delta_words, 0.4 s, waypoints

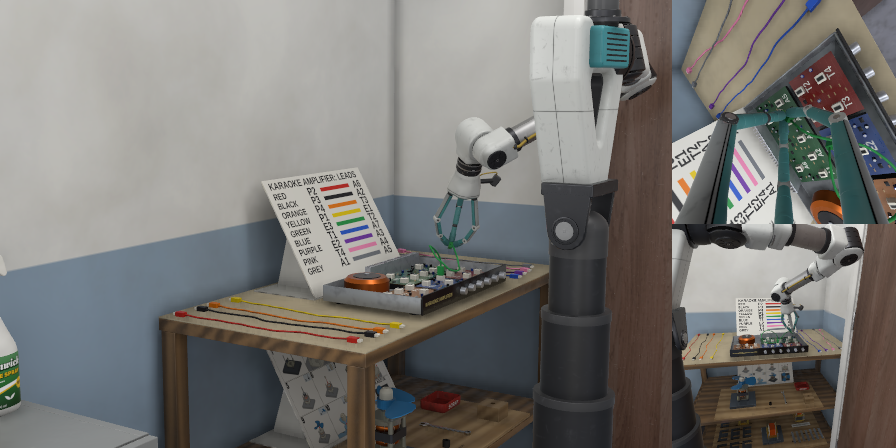R 282 400 2405, -13 90 42, -19 39 -90, 3, tips 0 -4 197, 9 4 198, -9 4 199. Base. Camera 1345, 0 15 99, 100 0 0

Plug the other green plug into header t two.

R right 20 up 20 near 50 tipnear 13 cw 33 tipleft 15 open 2t500505498i480496492m521494491 B500500500
